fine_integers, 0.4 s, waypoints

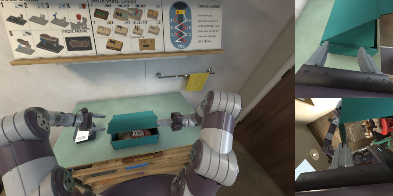R 342 -137 248, 7 100 -1, -23 1 -97, 2. L 454 191 184, 21 -76 -61, -96 -5 -27, 74. Base. Camera 26 -15 705, 76 -14 -64, -18 -98 0
34235,-13731,24767,-15596,2398,1304,172,45437,19090,18380,17016,-18403,10994,7400,0,0,0

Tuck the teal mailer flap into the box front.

33778,-13689,21344,-15600,-1203,-2408,0,44572,19611,21245,18137,-16096,8125,7400,9,4,-3
